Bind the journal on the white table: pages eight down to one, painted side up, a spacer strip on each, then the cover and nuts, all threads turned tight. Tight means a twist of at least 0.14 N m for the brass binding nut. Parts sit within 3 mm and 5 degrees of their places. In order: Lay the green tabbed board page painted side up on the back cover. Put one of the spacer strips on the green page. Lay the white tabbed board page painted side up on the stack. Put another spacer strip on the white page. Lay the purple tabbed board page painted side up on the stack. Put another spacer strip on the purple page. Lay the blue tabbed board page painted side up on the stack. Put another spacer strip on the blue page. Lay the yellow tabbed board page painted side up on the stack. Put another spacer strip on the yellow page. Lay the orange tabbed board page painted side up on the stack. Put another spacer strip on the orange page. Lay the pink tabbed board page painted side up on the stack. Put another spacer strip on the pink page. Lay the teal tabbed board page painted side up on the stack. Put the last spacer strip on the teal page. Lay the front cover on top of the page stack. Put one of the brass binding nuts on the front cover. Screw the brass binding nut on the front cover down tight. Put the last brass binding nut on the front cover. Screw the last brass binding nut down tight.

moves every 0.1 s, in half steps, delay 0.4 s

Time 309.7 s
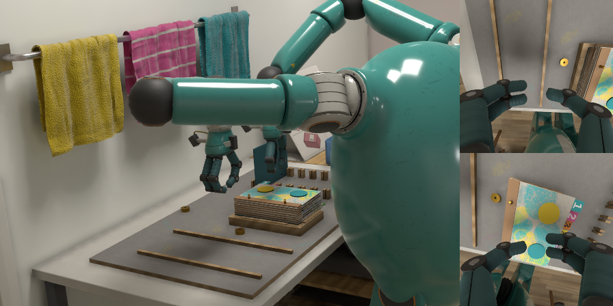C515 R522627675499600500520500598027t500477630i512521631m488521631e578527695 L488625631500600500553500585027t500523630i512479631m488479631e462558561

R518470540501476498500
R509484521501486498500
R502494507
hold
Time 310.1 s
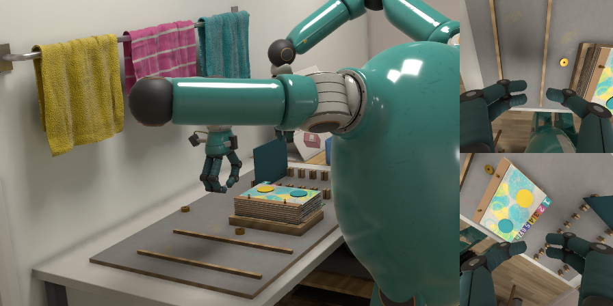C515 R530613692500600500482500598027t500477630i512521631m488521631e595523708 L488625631500600500553500585027t500523630i512479631m488479631e462558561

hold
Rt500499502i500502502m500502502
R500500500t500488511i500513511m500513511
Rt500469517i500532517m500532517
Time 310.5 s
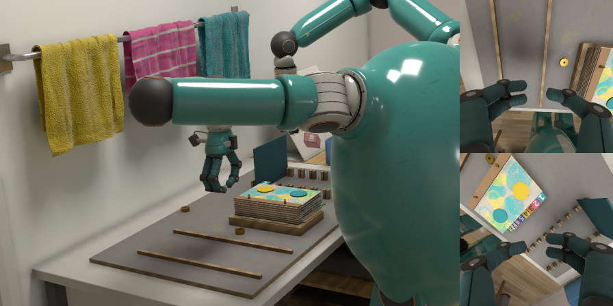C515 R532610696501600500473500596027t500477630i512521631m488521631e600523711 L488625631500600500553500585027t500523630i512479631m488479631e462558561

Rt500457514i500541514m500541514
Rt500460506i500537507m500537507
hold
Rt500488498i500514498m500514498
hold
Ri500504499m500504499
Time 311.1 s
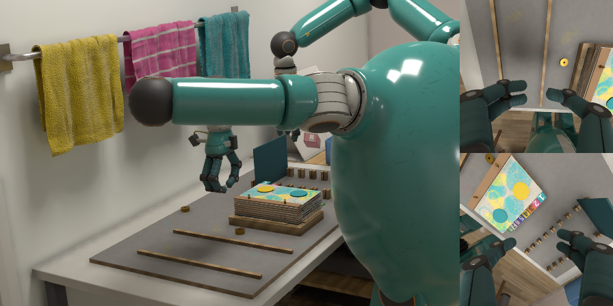C515 R532610696501600500473500596080t500451647i512548647m488548647e600523711 L488625631500600500553500585027t500523630i512479631m488479631e462558561

R499500504500506500500t500508499i500492499m500492499 L505500505
R498502514500518500500t500512500i500488500m500488500 L517500515503500505500
R495504532501540498500m500489500 L534502533507500510500
R492504552499564498500t500509499i500489499m500489499 L558504554510500517500e487524590
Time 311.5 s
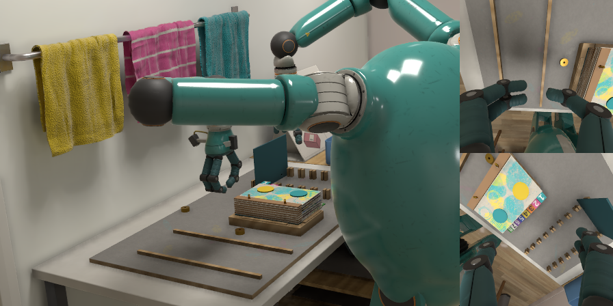C515 R532610696501600500473500596126t500426646i512573647m488573647e600523711 L488625631500600500553500585027t500523630i512479631m488479631e462558561

R490506564499578498500t500507500i500489500m500489500 L574502569512502522500e491530626
R491506570501586496500t500506500i500489500m500489500 L582502577516502525500e503536651
R489506570501588496500t500506500i500488500m500488500 L577504572514500523500e518534650
R489506570501590496500t500507500i500488500m500488500 L568504563513500520500e531526635
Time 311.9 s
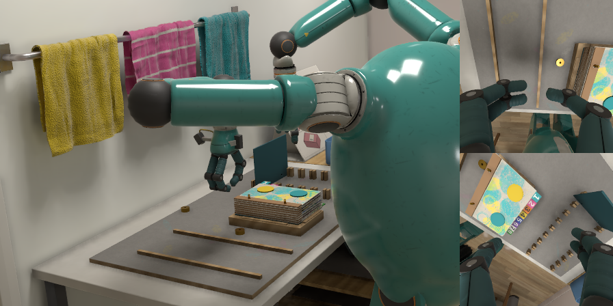C515 R532610699501600500488500599110t500436646i512563647m488563647e599523711 L492625634496600503553500585027t500523630i512479631m488479631e460560566

R489506570501590496500t500507500i500488500m500488500 L552500550512500518500
R489504570502590494500t500508500i500488500m500488500 L534500533507500510500
R489508570502590494500t500508500i500488500m500488500e469526493 L518502516503500505500
R487506569504590495500t500509500i500488500m500488500
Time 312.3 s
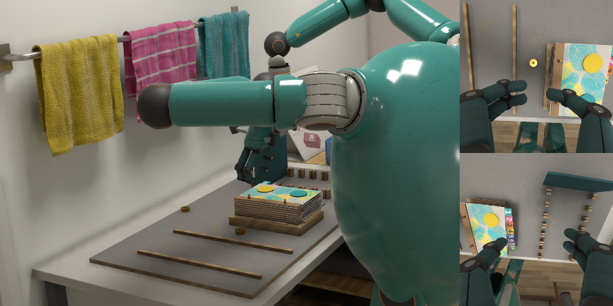C515 R529612714503600498548500588090t500443646i512550647m488550647e597525711 L508626650480597512553500585027t500523630i512479631m488479631e461567596

R487504569505588495500t500509500i500488500m500488500
R491508570504588493500t500509500i500488500m500488500e470558504
R490508566504584495500t500511500i500488500m500488500e468566503
R490508559504574495500t500512500i500488500m500488500e465572498
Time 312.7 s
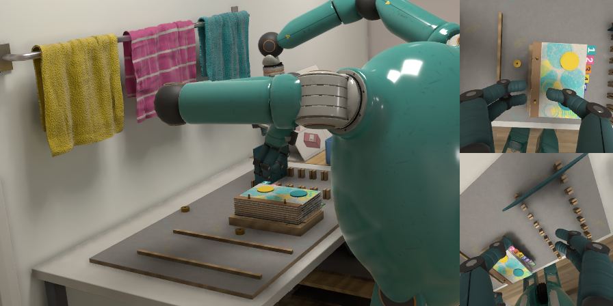C515 R527613729505600496592497538068t500452646i512537647m488536647e592530711 L516626658471594518553500585027t500523630i512479631m488479631e467569612

R491502547503558497500t500513500i500494500m500494500e465568490 L500500500
R498504531503540497500t500513500i500494500m500494500e468558487
R497496518502522499500t500513500e477538485
R500500508502508499500t500502499i500497499m500497499e488520490
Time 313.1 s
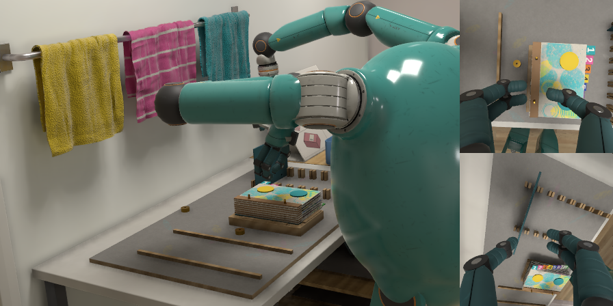C515 R524614743506600495596493474043t500463646i512523647m488523647e585542711 L516626658471594518553500585027t500523630i512479631m488479631e467570613

Rt500505498i500495498m500495498
Rt500503500i500499500m500499500
R500500500500500500500t500506499i500498500m500498500
Rt500507498i500497499m500497499
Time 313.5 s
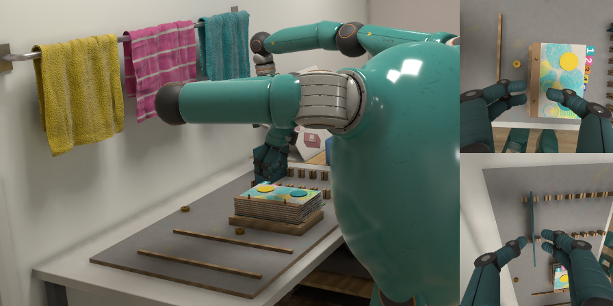C515 R523614751507600495583492445020t500478646i512515647m488515647e578554708 L516626658471594518553500585027t500523630i512479631m488479631e467569612

Rt500502500i500501500m500501500
Rt500501501
Ri500503501m500503501
R499504498
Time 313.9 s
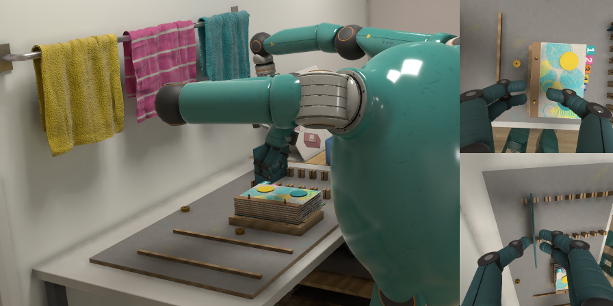C515 R523614751507600495583492444012t500483645i512512646m488512646e578555708 L516626658471594518553500585027t500523630i512479631m488479631e467570613

R495510495
R492520492
R487532488
R487540488
R490538491
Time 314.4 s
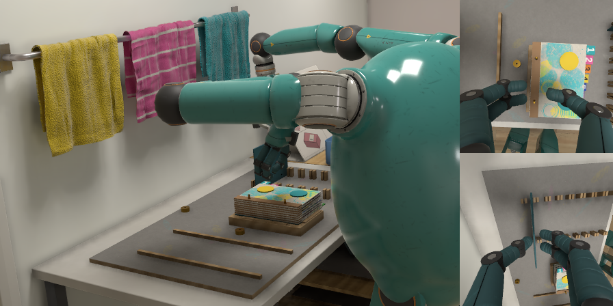C515 R523615751507600495583492444011t500485646i512513646m488513646e578555708 L516626658471594518553500585027t500523630i512479631m488479631e467569612

R495534496
R498530499
R500524500
R500516500
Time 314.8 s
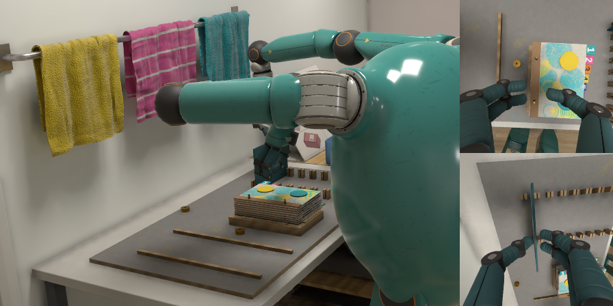C515 R520622748507600495583491444011t500485646i512513646m488513646e576560706 L516626658471594518553500585027t500523630i512479631m488479631e467570613

R500508500
hold
hold
Rt500504500i500497500m500497500
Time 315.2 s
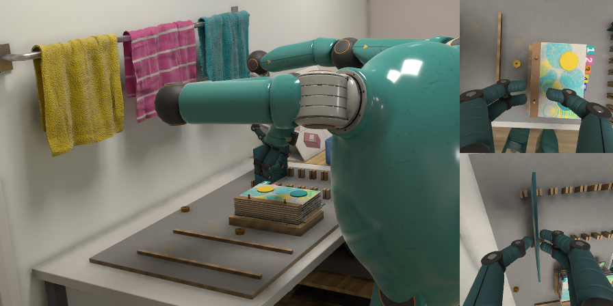C515 R520627748507600495583491444011t500485646i512513646m488513646e575563706 L516626658471594518553500585027t500523630i512479631m488479631e467570613

Rt500505500i500495500m500495500
Rt500505500
Rt500505500i500495500m500495500
R500498500t500505500i500495500m500495500
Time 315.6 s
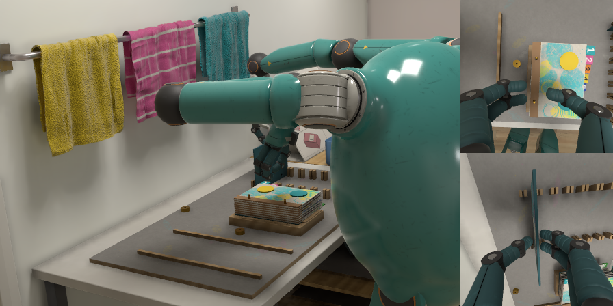C515 R520628748507600495583492444011t500486646i512513646m488513646e575563706 L516626658471594518553500585027t500523630i512479631m488479631e467569612

R500482500t500501500i500499500m500499500
R501464498498498501500t500509495i500493497m500493497
R505448489492488508500t500518490i500487493m500487493
R511442474484476514500t500525485i500481490m500481490
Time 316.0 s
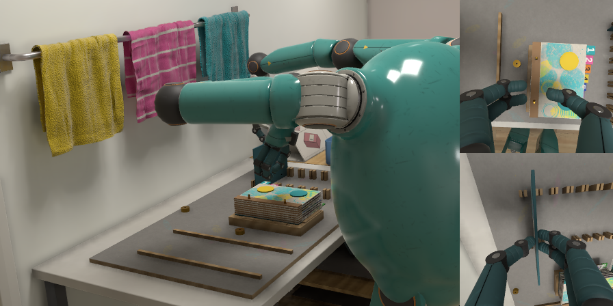C515 R520628748507600495583492444002t500490646i512509647m488509647e575563706 L516626658471594518553500585027t500523630i512479631m488479631e467569613

R518448459475464524500t500523486
R521464446468454533500t500524486
R523470440468448539500m500481490
R523468440471448544500e588478541
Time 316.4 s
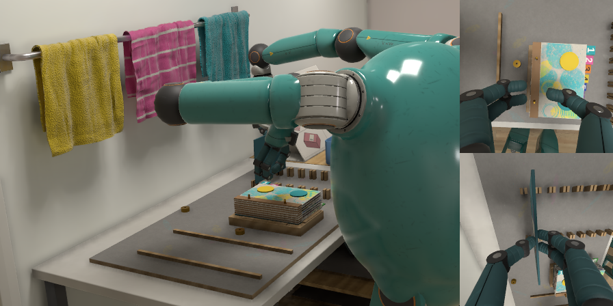C515 R521620746504600492586492450000t500492645i512508646m488508646e578557708 L516626658471594518553500585027t500523630i512479631m488479631e467570613

R524474438472450548500e587494539
R524482438475452551500
R525502441479454552500
R523512442480456555500
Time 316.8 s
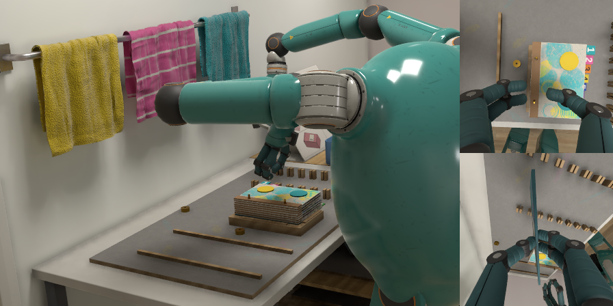C515 R525612734487594469598508483000t500493645i512508646m488508646e596544719 L516626658471594518553500585027t500523630i512479631m488479631e467570612

R523530440481458559500
R523540440485462562500
R526546439486468565500
R524548438488470565500
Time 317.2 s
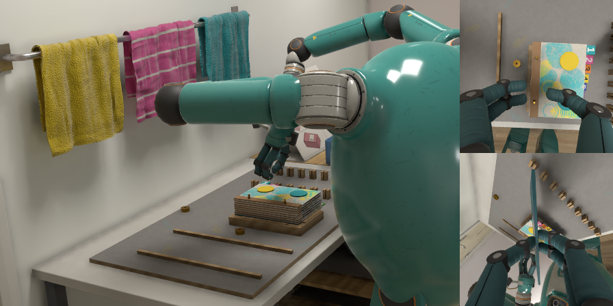C515 R530610719467576443586549515000t500493645i512508646m488507646e618549728 L516626658471594518553500585027t500523630i512479631m488479631e467569612

R519548441491476560500
R510542443493482554500e529582494
R499538446495488540500
R489534451497494524500
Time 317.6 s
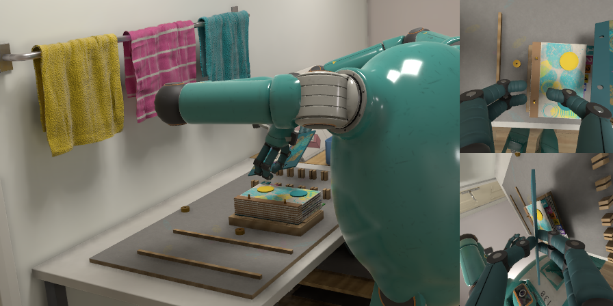C515 R534618707455553428554580526000t500493645i512508646m488507646e629563731 L516626658471594518553500585027t500523630i512479631m488479631e467570612

R483526458499496512500
R483522466
R486514475
R490510485
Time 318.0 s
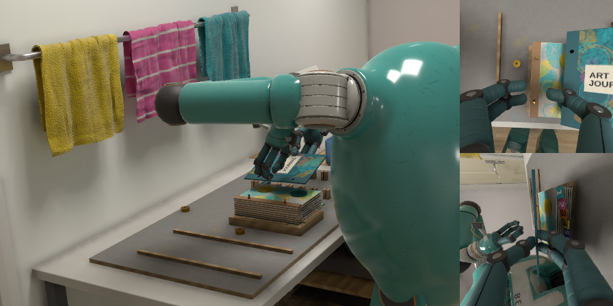C515 R535627693449532420518595526000t500493645i512508646m488507646e635583730 L516626658471594518553500585027t500523630i512479631m488479631e467569613

R496504493
R499502498
hold
hold
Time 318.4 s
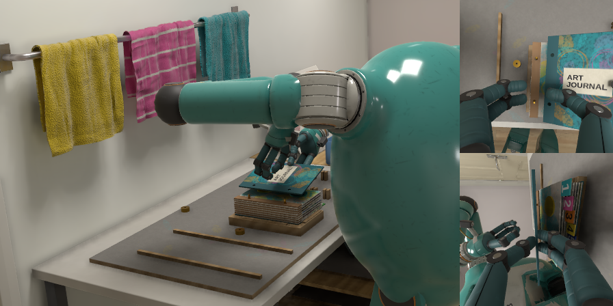C515 R532630687449531419516595526000t500493645i512508646m488507646e632586729 L516626658471594518553500585027t500523630i512479631m488479631e467569613

hold
R498502493497500503500
R494506486495500505500
R489508478495500505500t500523487i500481490
R488508476495500505500
R491510481
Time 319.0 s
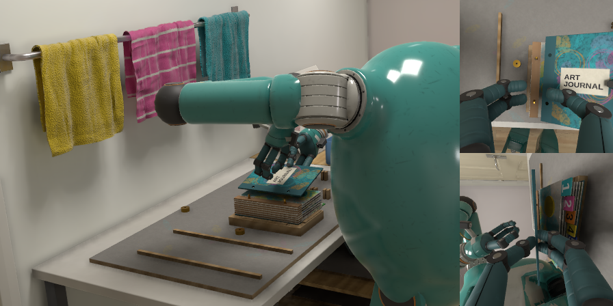C515 R532630687449531420517595526000t500493645i512508646m488507646e632587729 L516626658471594518553500585027t500523630i512479631m488479631e467570613

R493512488
R497512495
R499512498
R500512500
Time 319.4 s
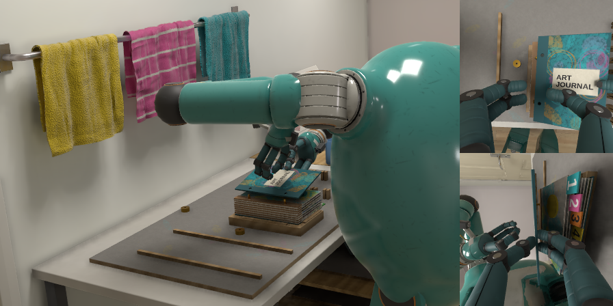C515 R530632683448526418513597522000t500493645i512507646m488507646e631591728 L516626658471594518553500585027t500523630i512479631m488479631e467570613

R500510500
R500506500
hold
hold
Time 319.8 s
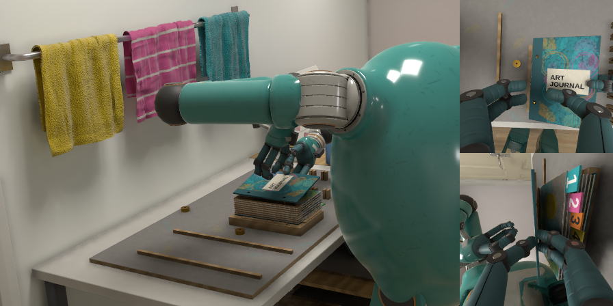C515 R529634681448525418513597522000t500493645i512507646m488507646e630593727 L516626658471594518553500585027t500523630i512479631m488479631e467570613

R500500500510500494500t500517491i500485493m500486493
R500498500518500488500t500506497i500495498m500495498e490452514
R499498502520500487500t500499500i500501500m500501500
R503504503518500488500t500498500i500502500m500502500
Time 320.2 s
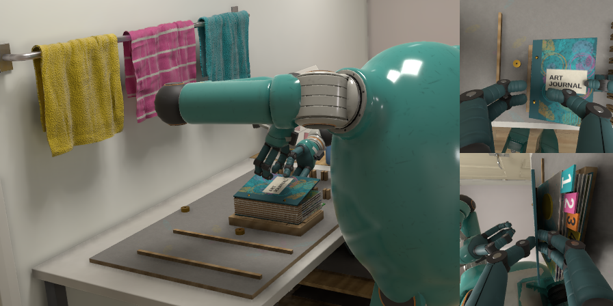C515 R529636681448525418513597522000t500493645i512507646m488507646e629594727 L516626658471594518553500585027t500523630i512479631m488479631e467570613

R505504505515500492500t500497500i500503500m500503500
R504500507510500494500t500496500i500503500m500504500
R506496510t500487500i500513500m500512500
R506494508t500487500m500512500
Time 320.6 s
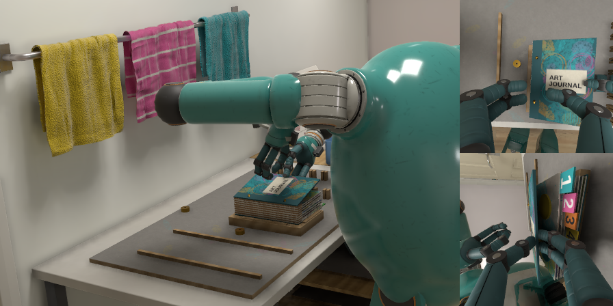C515 R529636681450537421519593532000t500491645i512508647m488508646e628586729 L516626658471594518553500585027t500523630i512479631m488479631e467569613

R506494508
R506490510
R502474507502498499500
R499456502507498498500
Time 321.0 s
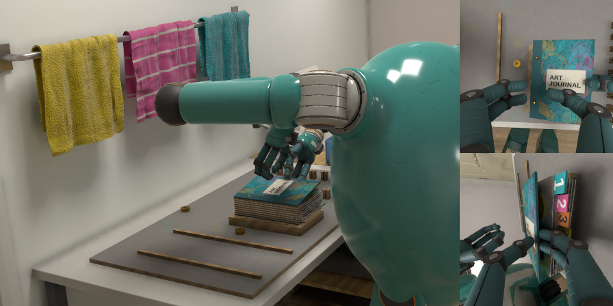C515 R530636683452545425523589539010t500486645i512514647m488513647e627582730 L516626658471594518553500585027t500523630i512479631m488479631e467570613

R499444498523494498500
R499442498541488495500
R497444497550482493500
R497454497550482491500e461384485
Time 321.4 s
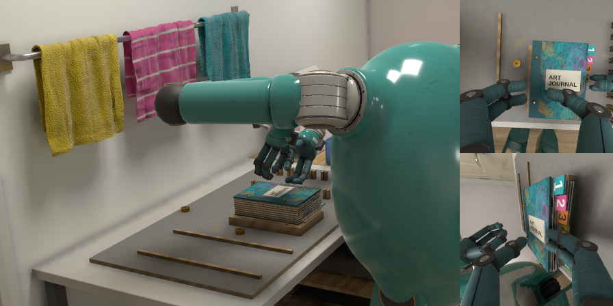C515 R531633685453546425523589539030t500476645i512523647m488523647e629579730 L516626658471594518553500585027t500523630i512479631m488479631e467570613

R499468498540486492500e466410482
R499480498524490496500e477444485
R501494498511494497500e487478494
R500498500
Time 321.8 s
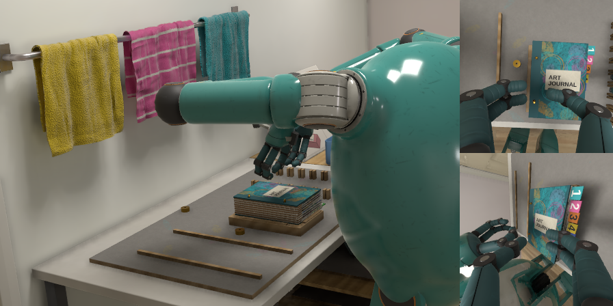C515 R531621685462569438521572566030t500476645i512523647m488523647e623554730 L516626658471594518553500585027t500523630i512479631m488479631e467569613

R500500500500500500500
hold
R501498502t500504500i500495500m500496500 Lt500503500i500497500m500496500
R511498513506492502500t500508500i500493500m500493500 L496504499503490497500i500496500
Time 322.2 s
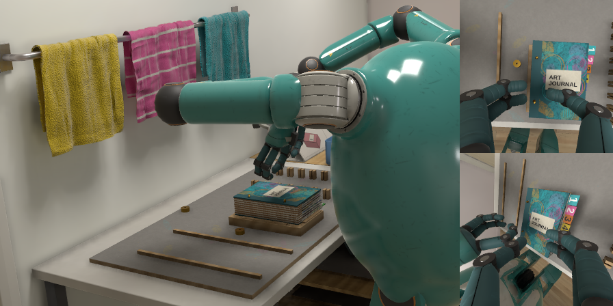C515 R531618684467579448519559578030t500476645i512523647m488523647e619547728 L516626658471594518553500585027t500523630i512479631m488479631e467570613

R523494529515482504500t500506499i500495499m500495499 L490510497504478493500i500497500
R543490554527468508500t500502500i500497500m500497500 L483520495506460485500
R562484576539456511500t500504500i500495500m500495500e550474500 L477528494510444480500
R573482589543446510500e553472496 L471532494510432480500
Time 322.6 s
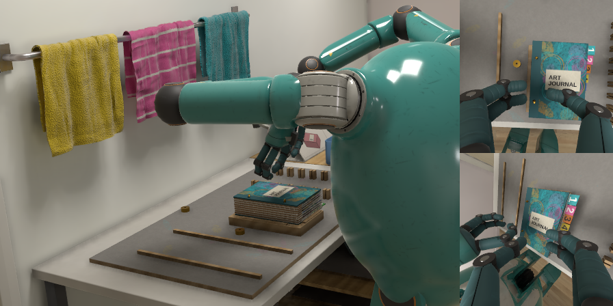C515 R531617685467579448518559579027t500478645i512521647m488522647e621546728 L516626658471594518553500585029t500524630i512478631m488478631e466570612

R575482594544440506500e552476494 L469534491508426479500
R575482596543438504500t500506498i500494498m500494498e547482495 L469534491508424477500
R575484596540438499500t500515493i500488495m500488495e545484494 L467536491506424479500
R577486594538436496500t500503499i500497499m500497499e541488495 L467536491503422480500
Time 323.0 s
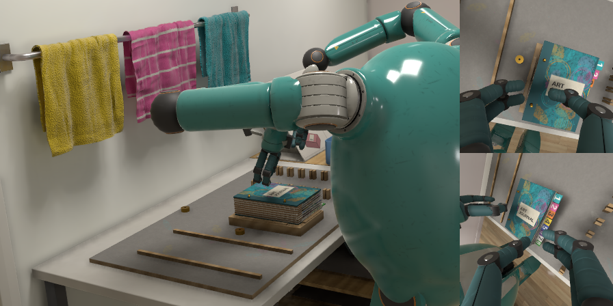C515 R542615698474588460492540591016t500483645i512516647m488516647e630542728 L512631657477596514521490597033t500526630i512476631m488475631e464575604

R574480591537436494500t500505499i500495499m500496499e540488492 L467532493503422482500
R568486584530440490500t500492504i500506503m500506503e531492494 L469536491499424483500
R557486572526448491500 L469532493497426487500
R541492553517462490500 L471532492497432489500
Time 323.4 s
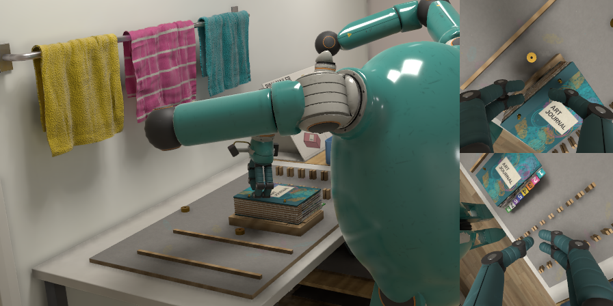C515 R556612717485596476455515588003t500490643i512510645m488510645e638539727 L506638655485599509470487594033t500526630i512476631m488475631e462580596

R524494532510478494500 L477524494496444491500
R511496513505490497500 L485518496498462493500
R503500503i500501500 L490510497499478496500
L496504499499490498500
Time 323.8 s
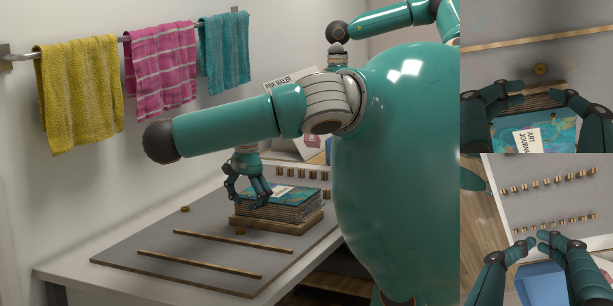C515 R573608737498600496419500559006t500488645i512511646m488511646e647537725 L498646653496600502418495557033t500526630i512476631m488475631e462586587

hold
hold
hold
hold
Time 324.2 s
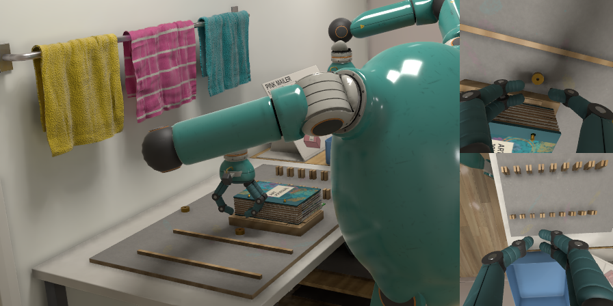C515 R575608740500600499415500553008t500487645i512512647m488512646e648537725 L495649652500600501407500536033t500526630i512476631m488475631e462587585

L500510500500504500500
L498522499500508500500
L498540499500514500500
L498550501502516501500
L498544499502510501500
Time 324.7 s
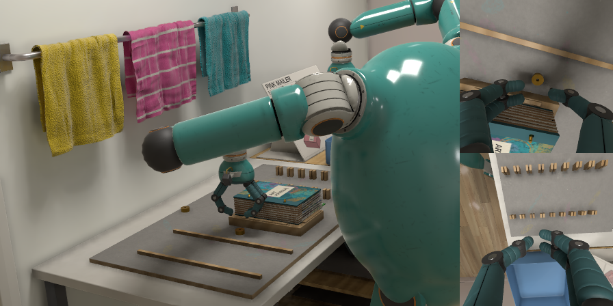C515 R575608740500600499415500553009t500487645i512513647m488512646e648537725 L495649652500600500406500534033t500526630i512476631m488475631e462587585

L498528499
L500516500
L500510500
hold
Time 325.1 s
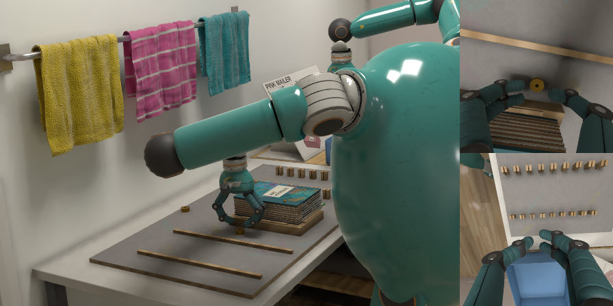C515 R575608740500600499415500553009t500487645i512513647m488512646e648537725 L495657652500600500410500543033t500526630i512476631m488475631e463591584

Lt500501500
hold
hold
Lt500495500i500504500m500504500
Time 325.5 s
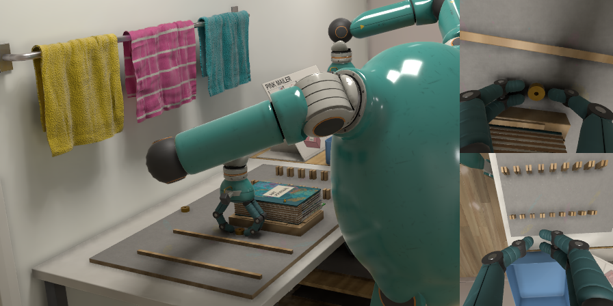C515 R575608740500600499415500553009t500487645i512513647m488512646e648537725 L495661652500600501410500544033t500525630i512475631m488475631e463593584

Li500505500m500505500
hold
Lt500497500i500505500m500505500
Lt500498500i500505500m500505500
Lt500498500i500505500m500505500
Lt500497500i500505500m500505500
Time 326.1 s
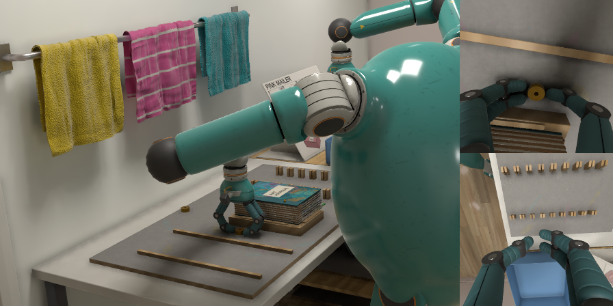C515 R575608740500600499415500553009t500487645i512513647m488512646e648537725 L495661652500600501410500544027t500522630i512479631m488478631e463593584

Lt500496500i500505500m500505500
Lt500499500i500505500m500505500
Li500501499m500500499
Lt500497498i500503498m500502498
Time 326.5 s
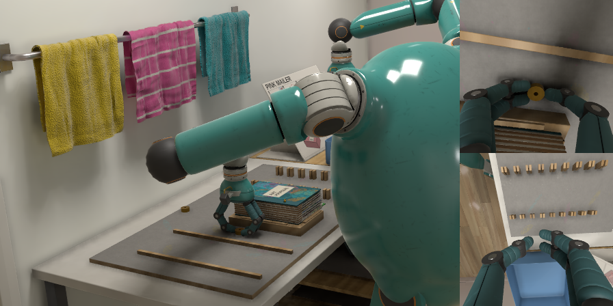C515 R575608740500600499415500553009t500487645i512513647m488512646e648537725 L495661652500600501410500544019t500520630i512484631m488484631e463593584

Lt500493496i500504497m500504497
L500500500t500492496i500506497m500505498
L500486500m500505498
L500470500t500493497i500507497m500507497
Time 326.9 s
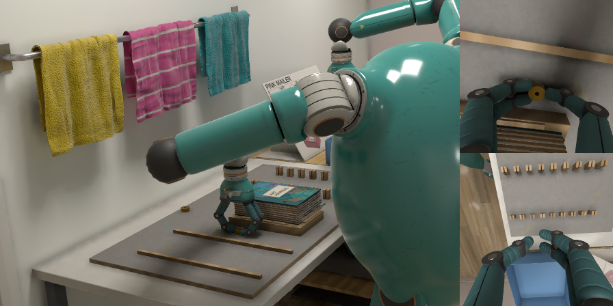C515 R575608740500600499415500553009t500487645i512513647m488512646e648537725 L495661652500600501410500544017t500520630i512486631m488486630e463593584

L501444502499496502500t500493497
L504424507499490502500i500508496e492460514
L514418518500476500500
L521428529498460499500
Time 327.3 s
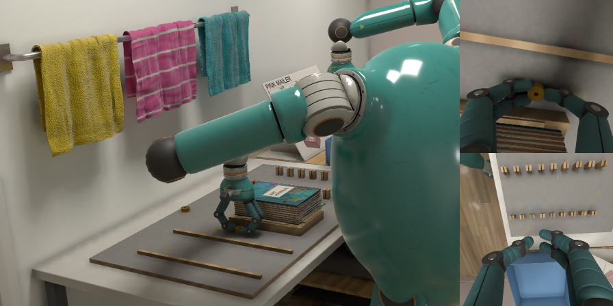C515 R575608740500600499415500553009t500487645i512513647m488512646e648537725 L495659652500600501410500544015t500518629i512486631m488486630e463593584

L530444540498442499500
L535454545500430500500
L536466543500434500500
L531472538500444500500
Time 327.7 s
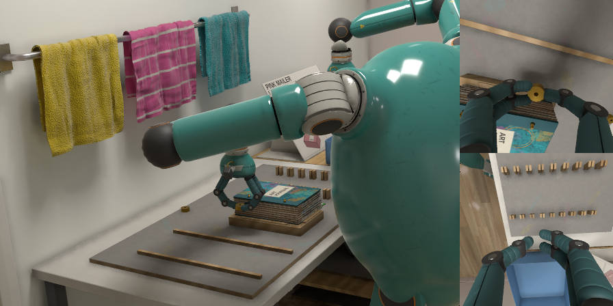C515 R575608740500600499415500553009t500487645i512513647m488512646e648537725 L498642655500600500404500528014t500518629i512486631m488486631e462585589

L522482527500460500500
L512488516500474500500
L505496505500488500500
hold
